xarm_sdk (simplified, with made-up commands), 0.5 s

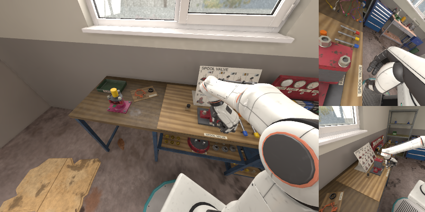R 511 107 124, 0 0 -100, -1 -100 0, 26, tips 21 43 176, 33 90 178, 9 90 178, -14 57 94, -30 55 84. Base. Camera 6 203 687, 56 40 -73, 58 -82 0
arm.set_servo_cartesian([510.7, 107.4, 123.6, 179.9, -0.2, -0.7])
arm.set_gripper_position(161)
arm.move_thumb(21.4, 42.8, 176.3)
arm.move_index(33.5, 90.1, 177.7)
arm.move_middle(8.6, 89.7, 177.7)
arm.move_ring(-14.0, 57.4, 93.9)
arm.move_little(-30.0, 55.3, 84.4)
base.move(0.0, 0.0, 0.0)

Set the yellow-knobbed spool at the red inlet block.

arm.set_servo_cartesian([545.4, 60.8, 126.6, 180.3, -1.9, 4.5])
arm.set_gripper_position(173)
arm.move_thumb(21.4, 41.8, 176.3)
arm.move_index(33.5, 91.1, 177.8)
arm.move_middle(8.6, 90.7, 177.7)
arm.move_little(-30.4, 55.0, 84.4)
base.move(0.2, 0.0, 0.0)
